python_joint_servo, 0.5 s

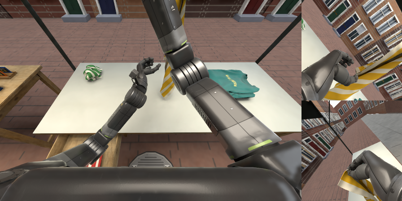R joints 83 -16 -26 72 -54 -115 113, 589 -123 1409, 91 -24 -34, -25 -97 0, 0, tips 12 37 125, 21 49 125, 4 51 128, -13 46 121, -28 49 109. L joints 23 8 -40 116 -30 -49 134, 522 -20 1141, 63 -77 6, -77 -64 0, 40, tips 15 -20 124, 21 -74 125, 4 -75 125, -13 -75 122, -27 -77 109. Torso joints 363. Base. Head 0 54. Camera 68 1 1445, 58 0 -81, 0 -100 0
right.servo_j([1.444, -0.282, -0.447, 1.255, -0.951, -2.013, 1.972])
right.gripper.move(0.000)
right.move_thumb(0.012, 0.037, 0.125)
right.move_index(0.021, 0.049, 0.125)
right.move_middle(0.004, 0.051, 0.128)
right.move_ring(-0.013, 0.046, 0.121)
right.move_little(-0.028, 0.049, 0.109)
left.servo_j([0.409, 0.146, -0.700, 2.026, -0.521, -0.852, 2.337])
left.gripper.move(0.040)
left.move_thumb(0.015, -0.020, 0.124)
left.move_index(0.021, -0.074, 0.125)
left.move_middle(0.004, -0.075, 0.125)
left.move_ring(-0.013, -0.075, 0.122)
left.move_little(-0.027, -0.077, 0.109)
torso.move(0.363)
base.move(0.000, 0.000, 0.000)
head.move(0.001, 0.942)

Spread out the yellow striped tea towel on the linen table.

right.servo_j([1.445, -0.282, -0.447, 1.258, -0.951, -2.014, 1.970])
right.move_thumb(0.016, 0.057, 0.119)
right.move_index(0.020, 0.039, 0.121)
right.move_middle(0.004, 0.042, 0.124)
right.move_ring(-0.013, 0.047, 0.121)
left.servo_j([0.467, 0.026, -0.693, 1.846, -0.594, -0.792, 2.365])
left.move_thumb(0.015, -0.019, 0.124)
left.move_index(0.021, -0.075, 0.125)
left.move_little(-0.028, -0.077, 0.109)
head.move(-0.001, 0.941)
